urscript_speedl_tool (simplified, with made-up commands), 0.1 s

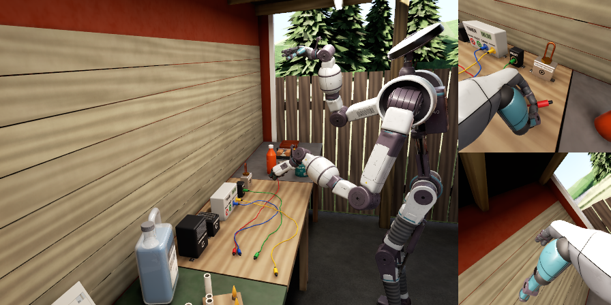R 365 -11 2071, -98 20 3, -2 -25 97, 119, tips 21 -14 152, 30 130 154, 6 130 155. L 254 735 1861, -13 78 61, 92 -13 36, 0, tips 24 -45 133, 28 -66 136, 9 -56 79. Base. Camera 1599, -2 28 96, 100 7 0

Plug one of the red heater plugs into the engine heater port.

right: speedl(in_tool([0.000, 0.000, 0.000, 0.00, 0.00, 0.00]), a=5)
right: rq_move(0)
right: set_thumb([0.000, 0.000, 0.000])
right: set_index([0.000, 0.000, 0.000])
right: set_middle([0.000, 0.000, 0.000])
left: speedl(in_tool([0.008, -0.041, -0.002, 0.25, 0.21, -0.60]), a=5)
left: rq_move(255)
left: set_thumb([0.000, 0.000, 0.000])
left: set_index([0.000, 0.000, 0.000])
left: set_middle([0.000, 0.000, 0.000])
set_base([0.000, 0.000, 0.00])
